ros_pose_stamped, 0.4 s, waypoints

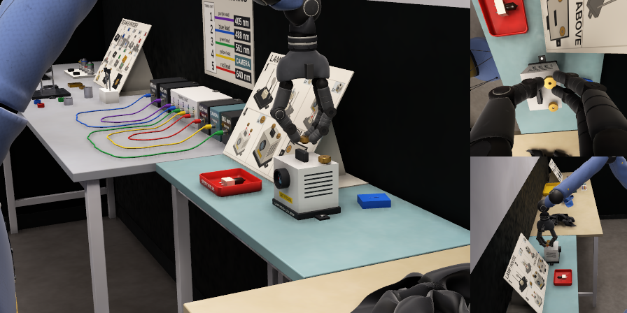R 791 94 152, 0 0 -100, 100 -8 0, 13, tips 0 -19 176, 15 17 178, -15 17 178. Base. Camera 171 -1401 525, 29 92 -25, 95 -31 -3
pose: {position: {x: 0.7910, y: 0.0943, z: 0.1524}, orientation: {x: 0.736, y: 0.677, z: 0.000, w: 0.002}}
gripper: {position: 0.0135}
thumb: {thumb_x: 0.0000, thumb_y: -0.0193, thumb_z: 0.1764}
index: {index_x: 0.0152, index_y: 0.0166, index_z: 0.1777}
middle: {middle_x: -0.0152, middle_y: 0.0167, middle_z: 0.1780}
base: {forward: 0.0000, left: 0.0000, turn_left: 0.000}

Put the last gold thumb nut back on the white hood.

pose: {position: {x: 0.7898, y: 0.0938, z: 0.1488}, orientation: {x: 0.738, y: 0.675, z: 0.003, w: 0.003}}
gripper: {position: 0.0004}
thumb: {thumb_x: 0.0000, thumb_y: -0.0143, thumb_z: 0.1743}
index: {index_x: 0.0152, index_y: 0.0131, index_z: 0.1768}
middle: {middle_x: -0.0152, middle_y: 0.0098, middle_z: 0.1753}
base: {forward: 0.0007, left: 0.0000, turn_left: 0.001}
